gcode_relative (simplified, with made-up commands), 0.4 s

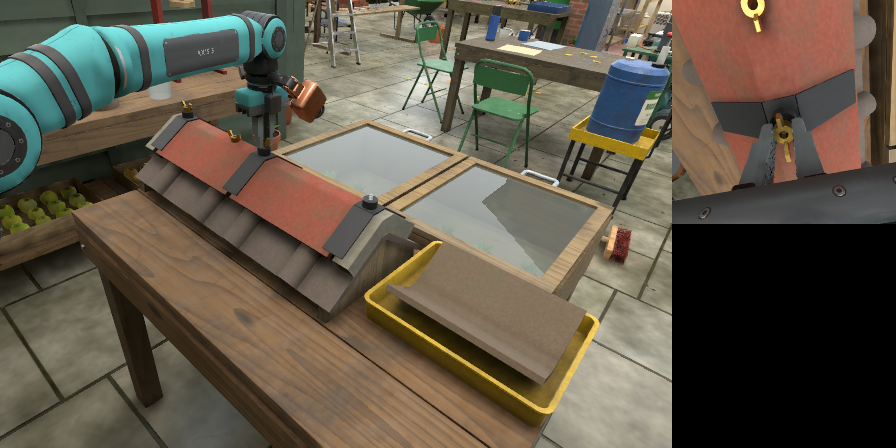R 863 149 220, 0 0 -100, 100 -6 0, 18. Base. Camera 216 -544 618, 68 49 -55, 62 -78 6

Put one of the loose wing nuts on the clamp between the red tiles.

G91 G1 X-0.3 Y0.4 Z-0.1 A0.0 B0.0 C0.0 S57.7
